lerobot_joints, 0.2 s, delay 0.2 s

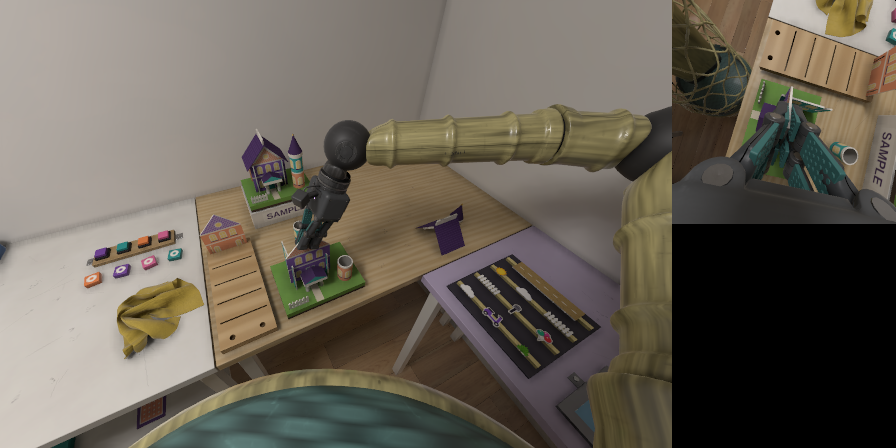R joints 105 31 84 122 116 64 -34, 507 100 187, -21 35 -91, 87 50 -1, 2. Torso joints 589. Base. Head 5 45. Camera 131 6 620, 71 6 -70, 8 -100 0
{"j1.pos": 105.4, "j2.pos": 31.1, "j3.pos": 83.7, "j4.pos": 122.2, "j5.pos": 115.6, "j6.pos": 64.3, "j7.pos": -33.8, "grip.pos": 2, "t1.pos": 588.9, "forward.pos": 0.0, "left.pos": 0.0, "turn_left.pos": 0.0, "pan.pos": 4.7, "tilt.pos": 44.8}

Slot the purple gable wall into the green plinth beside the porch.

{"j1.pos": 104.9, "j2.pos": 30.9, "j3.pos": 82.9, "j4.pos": 122.4, "j5.pos": 114.5, "j6.pos": 63.9, "j7.pos": -33.7, "grip.pos": 0, "t1.pos": 588.8, "forward.pos": 0.0, "left.pos": 0.0, "turn_left.pos": 0.0, "pan.pos": 4.6, "tilt.pos": 44.8}
